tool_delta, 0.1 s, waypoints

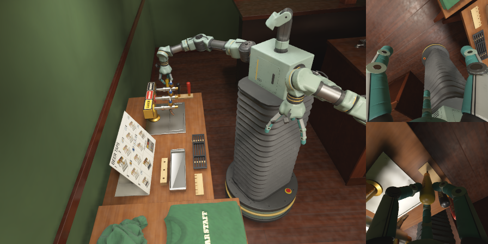R -208 1050 1717, 0 100 1, 93 0 36, 24, tips 0 -20 146, 18 10 146, -17 10 147. L 370 753 797, 0 100 0, -100 0 4, 142, tips 0 82 147, 71 -41 147, -71 -41 147. Base. Camera 1204, -5 65 76, 100 8 0

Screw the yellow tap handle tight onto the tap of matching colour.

R460478401500499500485t500512495i484491492m517491491 L500500500500500500500 B499500500
